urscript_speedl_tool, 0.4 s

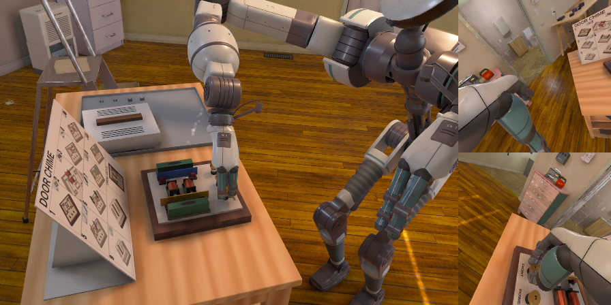R 23 665 790, 0 100 2, -1 2 -100, 14, tips 21 40 153, 34 73 154, 9 75 155. L 326 438 493, 0 100 0, 72 0 70, 119, tips 22 14 152, 30 -130 154, 6 -130 154. Base. Camera 732, 3 57 82, 100 -5 0

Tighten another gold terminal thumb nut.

speedl(in_tool([0.002, 0.002, -0.002, 0.00, 0.00, 1.18]), a=5) # right
rq_move(255) # right
set_thumb([0.002, 0.019, -0.006]) # right
set_index([-0.001, -0.007, -0.001]) # right
set_middle([0.000, -0.010, -0.005]) # right
speedl(in_tool([0.000, 0.000, 0.000, 0.00, 0.00, 0.00]), a=5) # left
rq_move(0) # left
set_thumb([0.000, 0.000, 0.000]) # left
set_index([0.000, 0.000, 0.000]) # left
set_middle([0.000, 0.000, 0.000]) # left
set_base([0.000, 0.000, 0.000])
